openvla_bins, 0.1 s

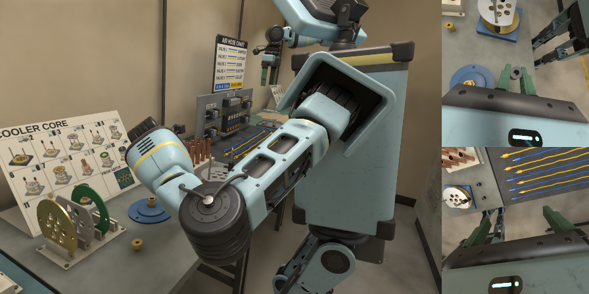R 217 -300 1207, -9 94 33, 46 -25 85, 110. L -93 95 760, 38 58 72, 74 28 -62, 20. Base. Camera 493, 9 -94 -32

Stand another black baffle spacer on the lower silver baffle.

128 128 128 128 128 128 255 134 117 142 128 128 128 26 128 128 128
